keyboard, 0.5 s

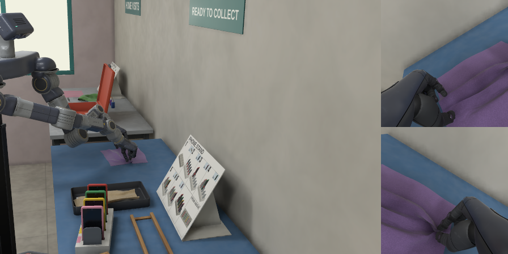R -293 800 2101, -3 98 18, 95 -3 32, 0, tips 16 35 125, 20 50 125, 6 45 63, -10 43 56, -22 42 51. L -365 792 2287, 13 98 -14, -95 8 -32, 18, tips 15 -24 125, 15 -71 126, 7 -44 75, -10 -40 66, -21 -39 59. Base. Camera 820, 1 28 96, 100 -4 0

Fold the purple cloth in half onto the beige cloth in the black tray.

L> d5 w2 k1 j3 z5
